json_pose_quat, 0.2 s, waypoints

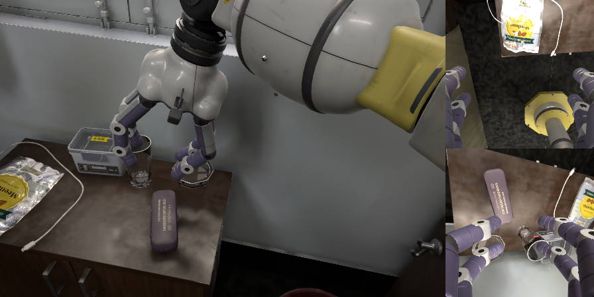R 907 -197 151, 3 31 -95, -2 95 31, 70, tips 29 -48 234, 29 48 235, -29 48 235, -29 -48 235. L 769 194 278, 0 0 -100, -21 -98 0, 202, tips 29 117 235, 29 -117 235, -29 -117 235, -29 117 235. Camera 409 -320 575, 78 -1 -62, 4 -100 7
{"right": {"position": [0.907, -0.197, 0.151], "rotation": [0.015, -0.010, 0.987, 0.158], "gripper": 0.070, "thumb": [0.029, -0.048, 0.234], "index": [0.029, 0.048, 0.235], "middle": [-0.029, 0.048, 0.235], "ring": [-0.029, -0.048, 0.235]}, "left": {"position": [0.769, 0.194, 0.278], "rotation": [0.001, -0.995, 0.104, 0.002], "gripper": 0.202, "thumb": [0.029, 0.117, 0.235], "index": [0.029, -0.117, 0.235], "middle": [-0.029, -0.117, 0.235], "ring": [-0.029, 0.117, 0.235]}}

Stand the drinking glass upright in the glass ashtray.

{"right": {"position": [0.946, -0.156, 0.161], "rotation": [0.055, 0.031, 0.996, 0.065], "ring": [-0.029, -0.047, 0.234]}, "left": {"position": [0.769, 0.193, 0.278], "rotation": [0.000, -0.995, 0.104, 0.000]}}
